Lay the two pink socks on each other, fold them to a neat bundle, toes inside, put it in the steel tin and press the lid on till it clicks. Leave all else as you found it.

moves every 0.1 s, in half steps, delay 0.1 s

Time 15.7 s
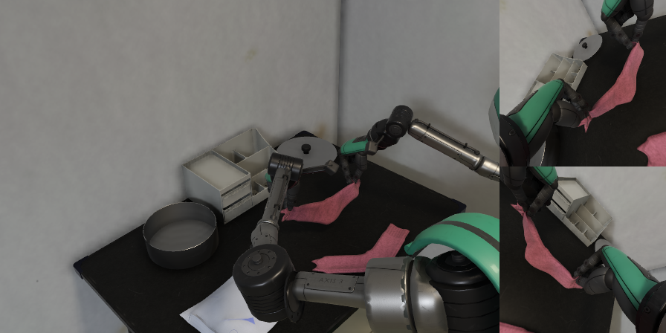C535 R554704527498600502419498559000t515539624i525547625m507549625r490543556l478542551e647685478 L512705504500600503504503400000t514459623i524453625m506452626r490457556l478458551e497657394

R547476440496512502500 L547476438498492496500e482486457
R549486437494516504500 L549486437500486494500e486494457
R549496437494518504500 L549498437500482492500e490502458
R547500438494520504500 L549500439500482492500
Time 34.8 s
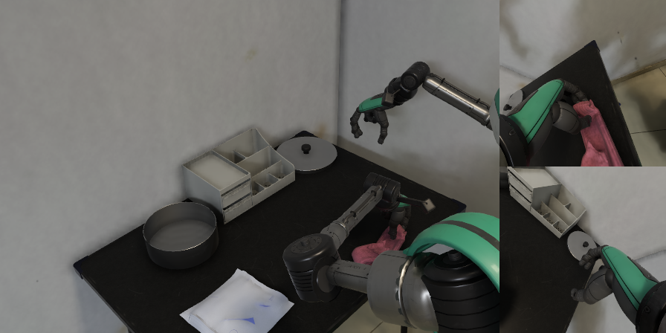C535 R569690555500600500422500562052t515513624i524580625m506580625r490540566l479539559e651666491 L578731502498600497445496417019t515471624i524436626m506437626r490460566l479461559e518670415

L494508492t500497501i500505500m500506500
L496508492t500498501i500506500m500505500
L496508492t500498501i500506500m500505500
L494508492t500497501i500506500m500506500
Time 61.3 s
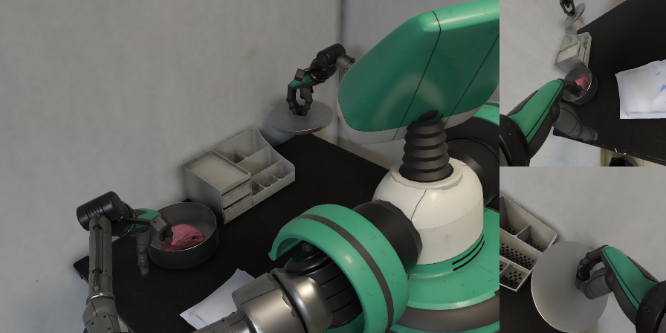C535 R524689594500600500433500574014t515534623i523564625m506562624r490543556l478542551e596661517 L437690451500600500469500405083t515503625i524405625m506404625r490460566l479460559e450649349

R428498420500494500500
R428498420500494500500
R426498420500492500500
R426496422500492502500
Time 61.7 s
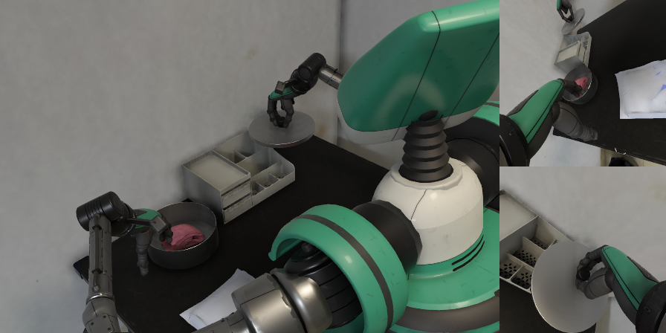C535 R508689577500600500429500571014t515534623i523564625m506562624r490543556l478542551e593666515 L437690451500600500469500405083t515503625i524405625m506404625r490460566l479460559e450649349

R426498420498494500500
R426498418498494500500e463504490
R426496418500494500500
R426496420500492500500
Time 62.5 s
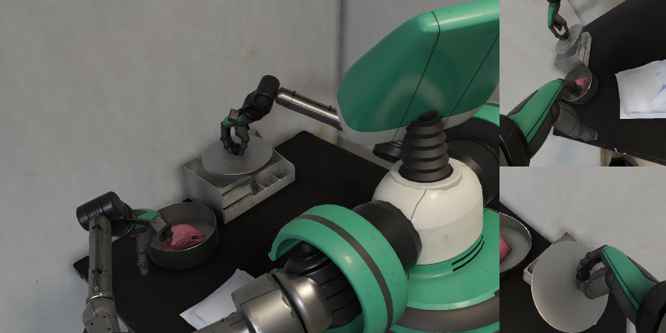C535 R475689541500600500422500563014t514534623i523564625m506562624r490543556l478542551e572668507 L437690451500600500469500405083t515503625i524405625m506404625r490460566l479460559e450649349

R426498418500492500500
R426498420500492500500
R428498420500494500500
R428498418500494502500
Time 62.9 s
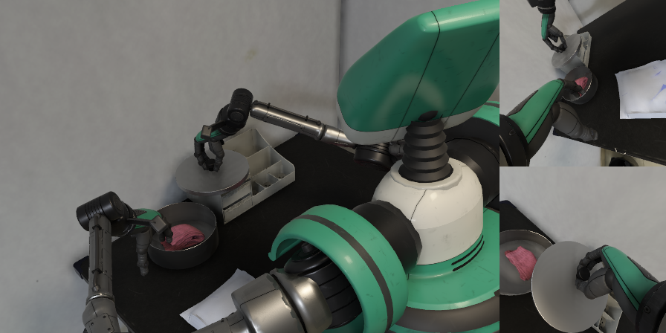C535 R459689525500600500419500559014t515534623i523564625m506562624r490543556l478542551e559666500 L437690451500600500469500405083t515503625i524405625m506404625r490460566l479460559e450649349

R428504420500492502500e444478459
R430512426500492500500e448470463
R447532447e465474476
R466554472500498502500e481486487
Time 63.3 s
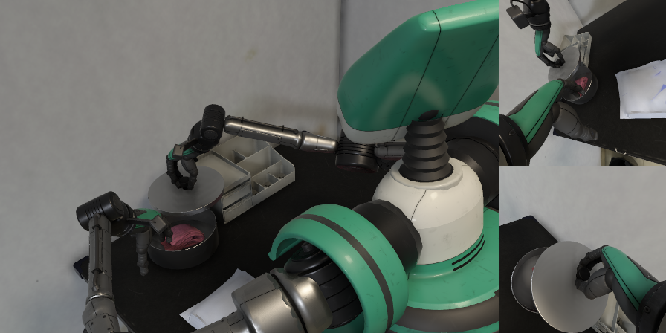C535 R445693510501600500417501555014t515534623i523564625m506562624r490543556l478542551e548661493 L437691451500600500469500405083t515503625i524405625m506404625r490460566l479460559e450649349

R482558493e494492496
R492552502500500502500e498496498
R498532504e500502500
hold
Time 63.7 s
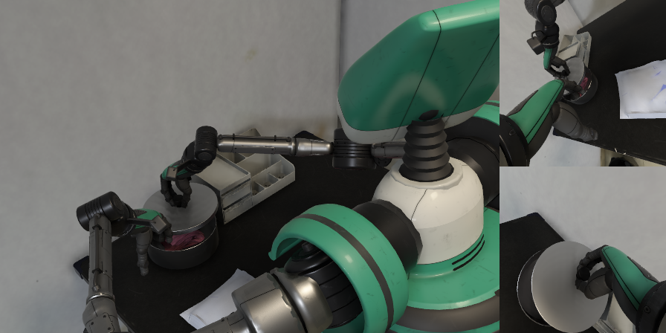C535 R442703509500600500417500555014t515534623i523564625m506562624r490543556l478542551e547660492 L437691451500600500469500405083t515503625i524405625m506404625r490460566l479460559e450649349

hold
hold
R491514482496500496500e483486487
R482528467491500490500e468474472
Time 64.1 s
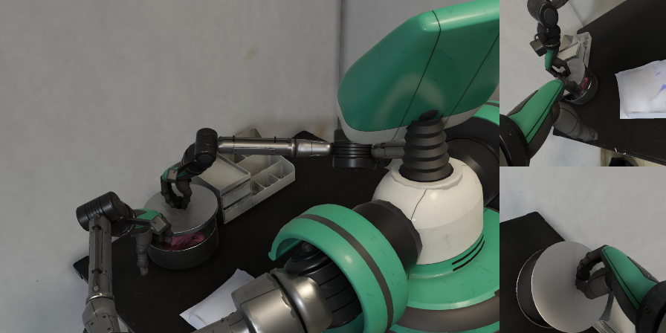C535 R442704509500600499417500555014t515534623i523564625m506562624r490543556l478542551e548660492 L437690451500600500469500405083t515503625i524405625m506404625r490460566l479460559e450649349

R487528473491500490500e470476471
R495520490494500494500e485488483 L500500498
R502510498e496494496
R504508498e500498502
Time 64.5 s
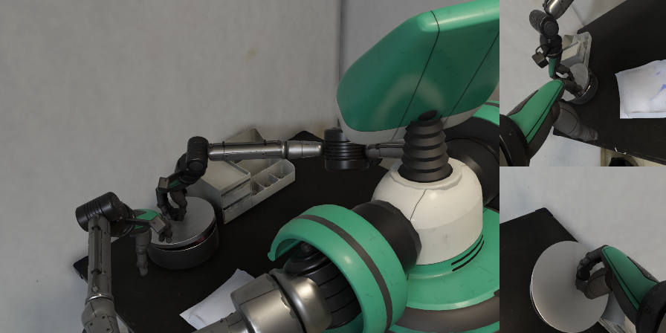C535 R440710505506600494417508555014t515534623i523564625m506562624r490543556l478542551e542656487 L437691451500600500469500405083t515503625i524405625m506404625r490460566l479460559e450649349

R506504496e505498510
R506502494e507498514
R504500494504500504500e511502517
R504502496506500506500e515504519
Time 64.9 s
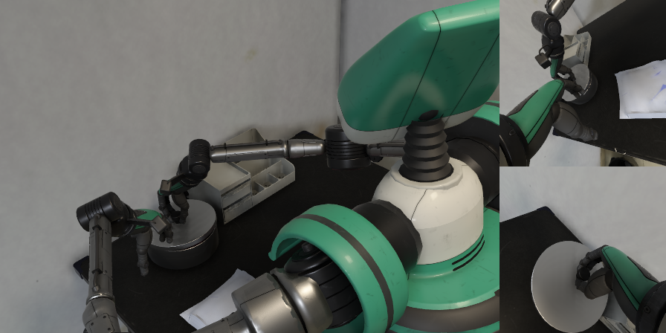C535 R441711504505600495417507555014t515534623i523564625m506562624r490543556l478542551e544656489 L437691451500600500469500405083t515503625i524405625m506404625r490460566l479460559e450649349

R504506496508500508500
R504510498508500508500e515502515
R504512498e509500510
R502510498502500502500
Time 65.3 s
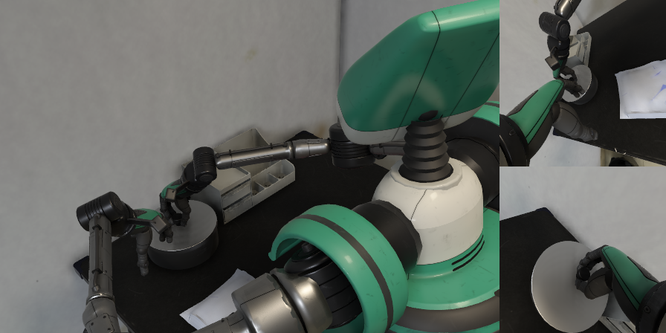C535 R441713503500600500417500555014t515534623i523564625m506562624r490543556l478542551e546656493 L437690451500600500469500405083t515503625i524405625m506404625r490460566l479460559e450649349

hold
hold
R500506500
R500510500
R502516500
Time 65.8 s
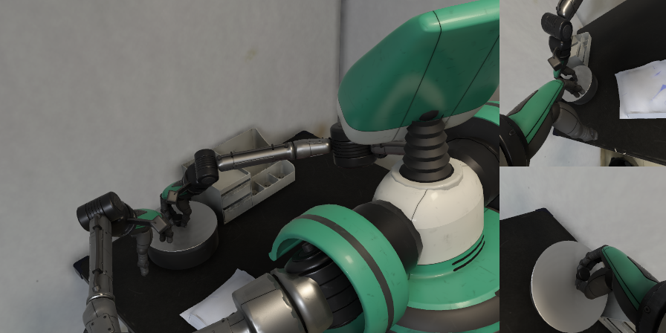C535 R441713503499600500417499555014t515533623i523563624m506562624r490543556l478542551e547657493 L438690451500600500469500405083t515503625i524405625m506404625r490460566l479460559e450649349

R502524498
R502532500
R502538500t504529487i498485495m500488494
R502544500
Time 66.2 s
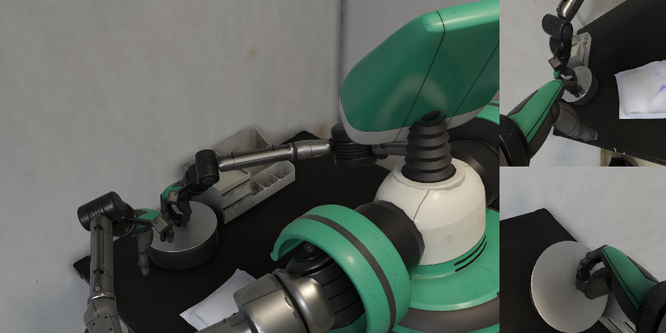C535 R441713503498600500417498555014t515533623i523563624m506562624r490543556l478542551e547657492 L438690451500600500469500405083t515503625i524405625m506404625r490460566l479460559e450649349

R502546498
Rt504530487i498484495m499487494
Rt504531486
hold
Rt505532485i497482494m500485493
hold
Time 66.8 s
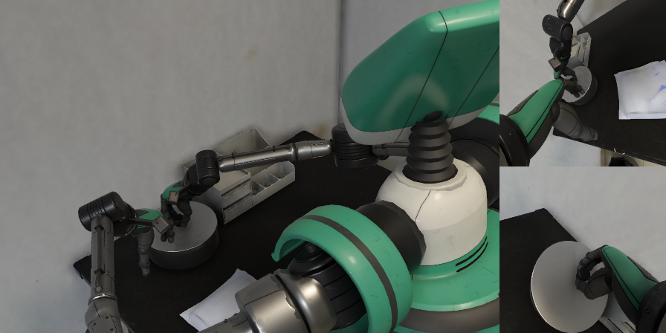C535 R441714503498600500417498555014t514534623i523564624m505561624r490543556l478542551e546657492 L438690451500600500469500405083t515503625i524405625m506404625r490460566l479460559e450649349

hold
R500536498
R500526498
R500514498
R500504498t505531486m501486493
R500492498t504530487i498483495m501487494
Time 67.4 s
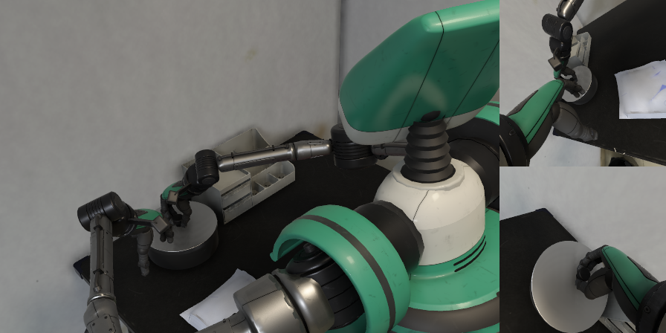C535 R441713503499600500417499555014t514533623i523564624m505561624r490543556l478542551e547657492 L438690451500600500469500405083t515503625i524405625m506404625r490460566l479460559e450649349

R500484498
R502484500t503528488i497483495
Rt503527489i497484495
Rt503525490i497485495m500488494
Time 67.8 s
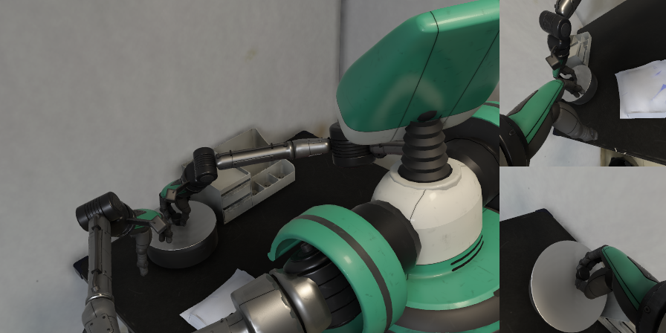C535 R441712503500600500417500555014t515534623i524564625m506562625r490543556l478542551e547657493 L437690451500600500469500405083t515503625i524405625m506404625r490460566l479460559e450649349

Rt503524491i498486496m500489495
Rt503523491i498487496m500490495
Rt503522491i497488496
Rt503522492i497489497
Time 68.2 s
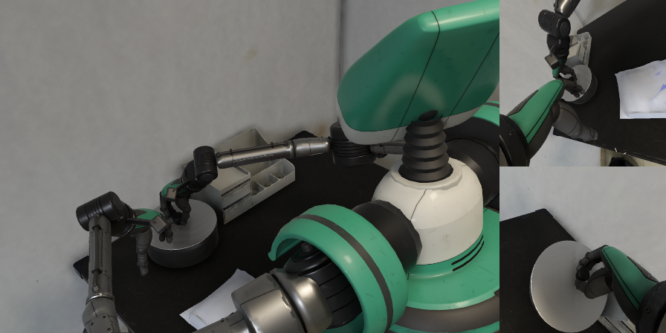C535 R441711503500600500417500555014t515533623i525563625m506562625r490543556l478542551e547656493 L437690451500600500469500405083t515503625i524405625m506404625r490460566l479460559e450649349

hold
hold
hold
R500502498
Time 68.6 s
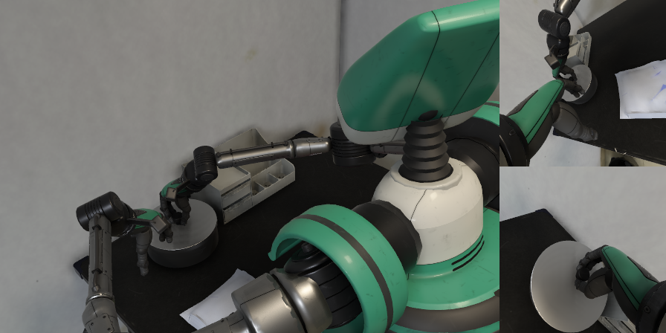C535 R441711503500600500417500555015t515533623i524563625m506562625r490543556l478542551e547656493 L437690451500600500469500405083t515503625i524405625m506404625r490460566l479460559e450649349

R500508498
R500510500
R502510500
hold
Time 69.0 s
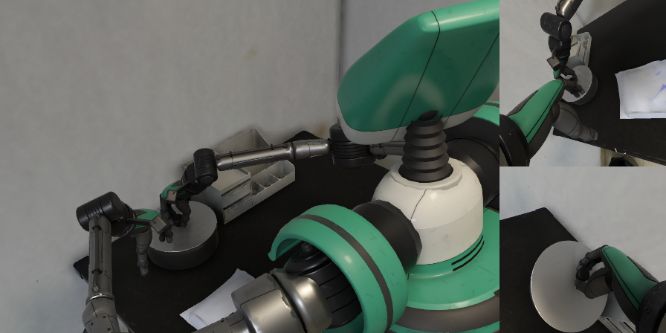C535 R441713503500600500417500555015t515533623i524563625m506562625r490543556l478542551e546657492 L437690451500600500469500405083t515503625i524405625m506404625r490460566l479460559e450649349

R502502500
Rt504523491
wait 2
R500500500t503520493i498490497m499491496
Rt501509498i499496499m500496499
R500496500t500499500i500501500m500501500
R502492500t500499500
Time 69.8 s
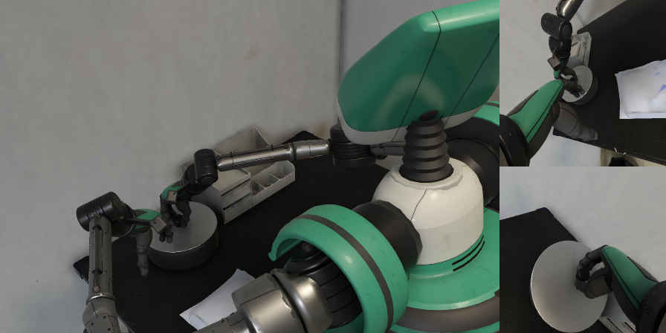C535 R441713503500600500417500555015t515533624i524563625m506562625r490543556l478542551e546657492 L437690451500600500469500405083t515503625i524405625m506404625r490460566l479460559e450649349

R500488500t500498500i500502500m500502500
R500482500t500498500i500502500m500503500e500486506
R500462500t500496500i500504500m500505500e501474512
R504444500t500489500i500511500m501511500r500497503l500499501e507468520
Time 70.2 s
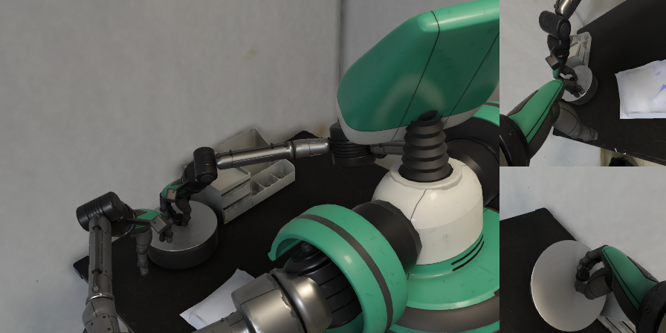C535 R441711503500600500417500555023t515529624i525567625m506566625r490543556l478542551e547655494 L437691451500600500469500405083t515503625i524405625m506404625r490460566l479460559e450649349

R524438493t501488500i499512500m501511499r500498506l501498505e524474535
R549444485t501492500i499506500r500499505l501499504
R573452482t500498500i499500500m500502500r500500503l501499506
R589460479500500500500m500498500r500500502
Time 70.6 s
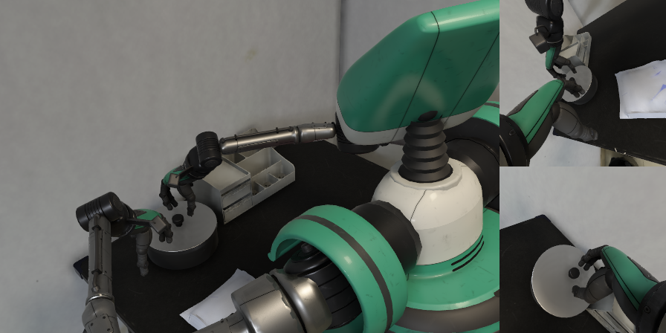C535 R446700501500600500417500555044t515518624i524578625m507577625r490540561l478540554e551651500 L437690451500600500469500405083t515503625i524405625m506404625r490460566l479460559e450649349

R595464477r500500502l500499504
R593466475m500499500r500500502l500500502e570490544
R575472478r500500502e556488533
R553480485r500500502
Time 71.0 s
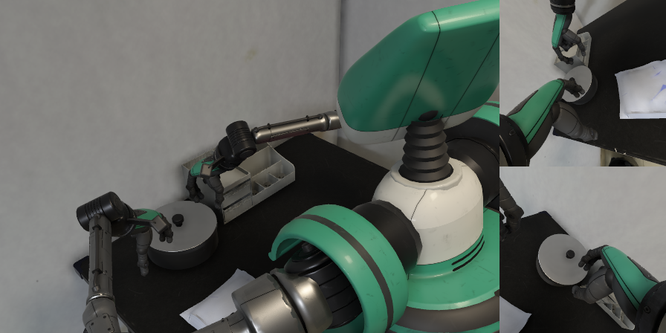C535 R465693496499600501417499555042t515518624i523575625m507575625r490540563l478539559e566650511 L437690451500600500469500405083t515503625i524405625m506404625r490460566l479460559e450649349

R530492492498500498500r500500502
hold
hold
hold
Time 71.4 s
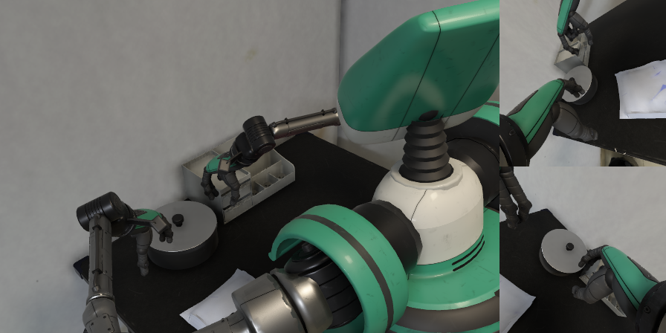C535 R473690494500600500417500555042t515518624i523575625m507575625r490540566l478539559e572649514 L437691451500600500469500405083t515503625i524405625m506404625r490460566l479460559e450649349

hold
hold
hold
hold
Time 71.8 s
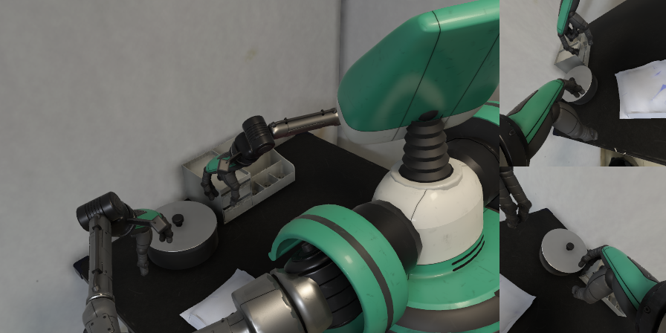C535 R473690494500600500417500555042t515518624i523575625m507575625r490540566l478539559e571649514 L437690451500600500469500405083t515503625i524405625m506404625r490460566l479460559e450649349

hold
hold
hold
hold
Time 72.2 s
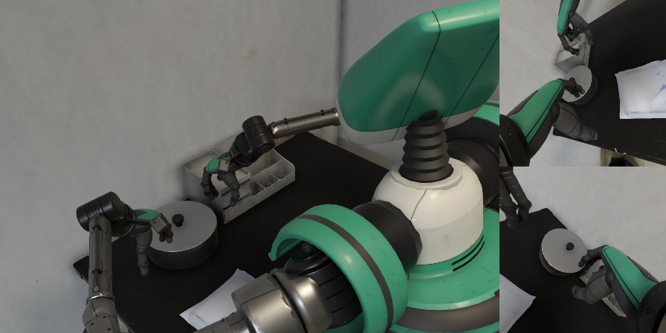C535 R473690494500600500417500555042t515518624i523575625m507575625r490540566l478539559e571649514 L437691451500600500469500405083t515503625i524405625m506404625r490460566l479460559e450649349

done
